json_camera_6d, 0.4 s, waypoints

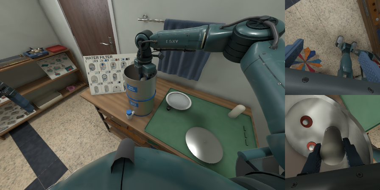R 10 -65 522, 0 71 71, 60 56 -57, 41. L -439 58 311, -1 71 71, 95 -22 23, 110. Base. Head -8 45. Camera 564, 0 -71 -70
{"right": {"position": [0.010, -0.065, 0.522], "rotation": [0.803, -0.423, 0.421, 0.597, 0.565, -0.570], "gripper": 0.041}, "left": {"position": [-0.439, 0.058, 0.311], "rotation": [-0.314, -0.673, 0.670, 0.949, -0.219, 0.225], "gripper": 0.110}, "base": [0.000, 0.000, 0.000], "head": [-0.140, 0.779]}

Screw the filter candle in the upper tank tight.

{"right": {"position": [0.010, -0.065, 0.522], "rotation": [0.946, -0.230, 0.227, 0.323, 0.665, -0.674], "gripper": 0.031}, "left": {"position": [-0.439, 0.058, 0.311], "rotation": [-0.314, -0.673, 0.670, 0.949, -0.219, 0.225], "gripper": 0.110}, "base": [0.000, 0.000, 0.000], "head": [-0.139, 0.780]}
